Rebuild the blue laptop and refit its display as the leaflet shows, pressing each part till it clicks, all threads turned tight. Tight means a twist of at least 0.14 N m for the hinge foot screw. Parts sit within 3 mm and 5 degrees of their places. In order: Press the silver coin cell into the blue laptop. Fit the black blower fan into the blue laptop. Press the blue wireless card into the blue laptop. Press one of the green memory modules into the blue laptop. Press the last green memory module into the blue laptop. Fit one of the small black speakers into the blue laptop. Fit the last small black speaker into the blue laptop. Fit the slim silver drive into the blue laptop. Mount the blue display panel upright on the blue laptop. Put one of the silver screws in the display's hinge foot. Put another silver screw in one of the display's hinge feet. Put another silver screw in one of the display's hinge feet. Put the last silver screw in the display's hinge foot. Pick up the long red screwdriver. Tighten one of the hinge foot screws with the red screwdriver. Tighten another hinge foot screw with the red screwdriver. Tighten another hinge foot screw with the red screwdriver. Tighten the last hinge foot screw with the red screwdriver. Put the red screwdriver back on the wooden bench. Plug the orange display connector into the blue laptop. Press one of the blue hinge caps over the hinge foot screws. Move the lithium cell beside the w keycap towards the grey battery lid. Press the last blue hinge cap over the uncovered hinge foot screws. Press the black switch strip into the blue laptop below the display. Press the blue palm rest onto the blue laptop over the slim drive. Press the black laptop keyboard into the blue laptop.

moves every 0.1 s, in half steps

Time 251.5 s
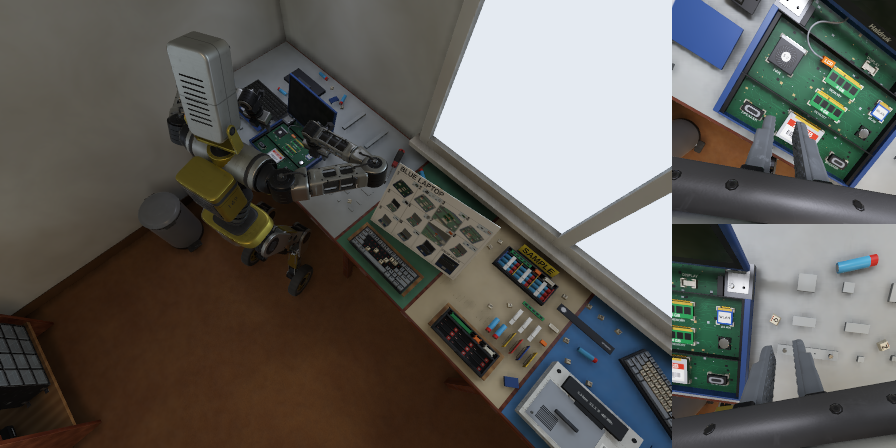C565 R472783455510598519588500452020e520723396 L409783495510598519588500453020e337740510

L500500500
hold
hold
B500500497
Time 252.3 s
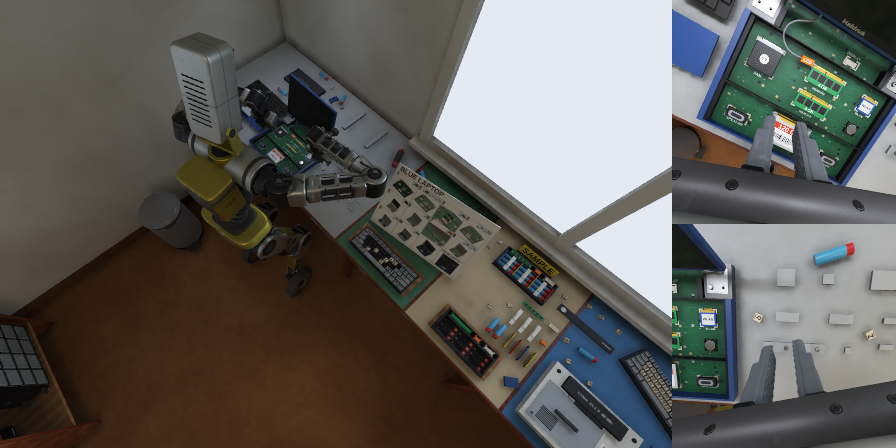C565 R477783446512598518582500443020e519723386 L418783493512598517583500444020e346740514

R501500498 B500500435
L501500498 B500500433
B500500438
B500500447
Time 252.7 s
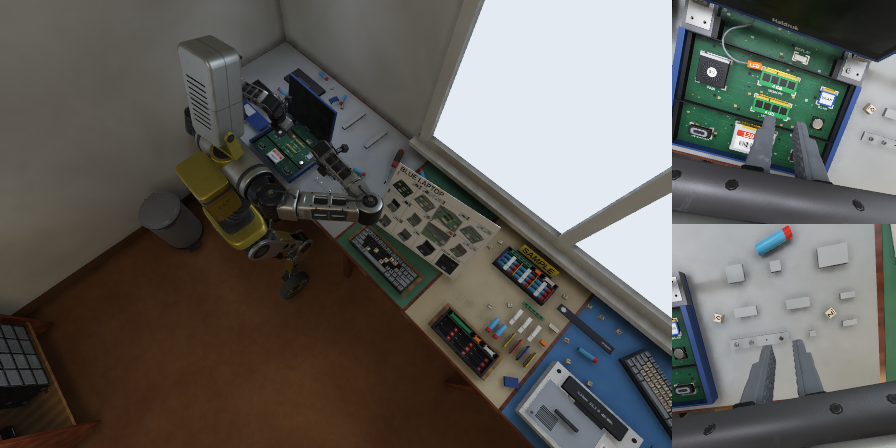C565 R485783429515598515570500429020e514723362 L436783486515598515571500429020e369740521

B500500462
L499500502 B500500479
hold
R499500502 L499500502
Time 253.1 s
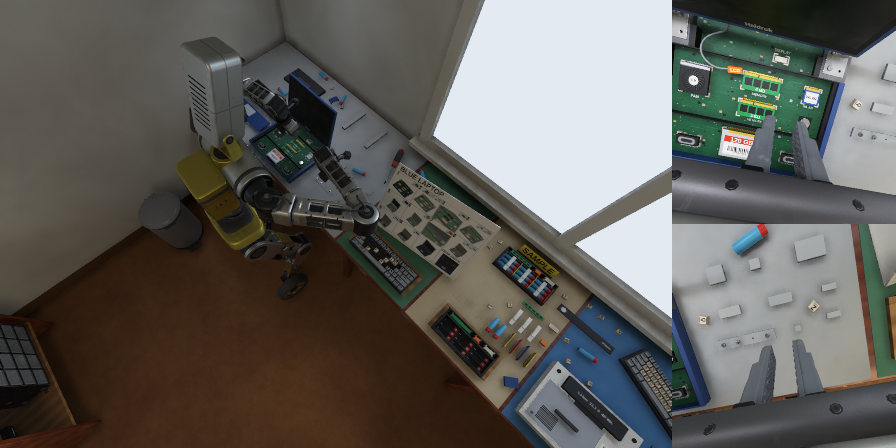C565 R486783424516598514566500425020e511723353 L441783484515598514566500425020e378740523

hold
hold
hold
R519522508 L516510477
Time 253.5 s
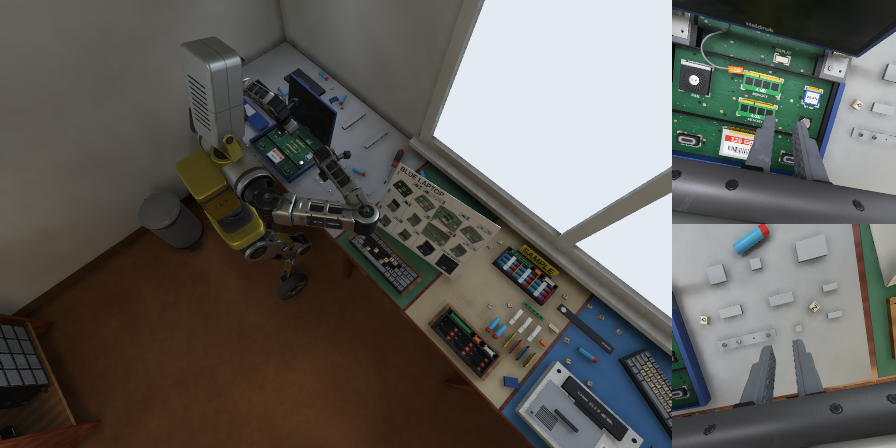C565 R486783425516598514566500425020e511723353 L441783484515598514567500426020e378740523

R540544514 L535522453
R556562519 L549534432
R559564522 L555538421
R552556518500498500500 L559540417
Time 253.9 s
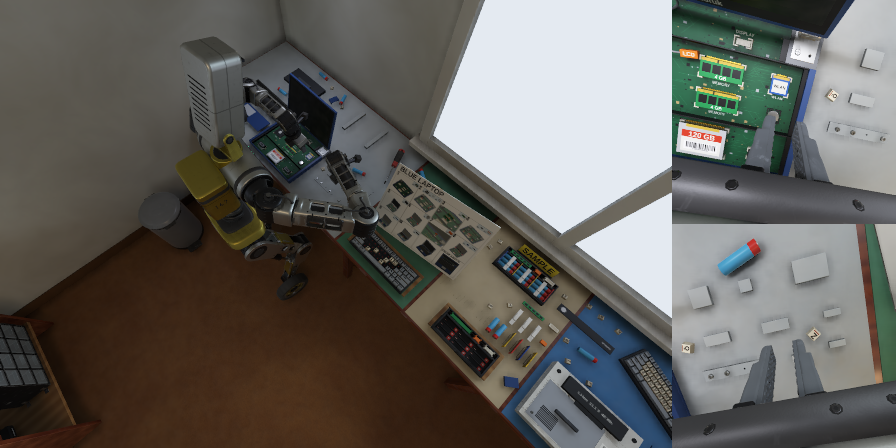C565 R498796429516598514566500425020e511728354 L451790469515598514567500425020e394747516

R540542514 L562540416
R521522509 L559540417e580524438
L555540421
L539542444
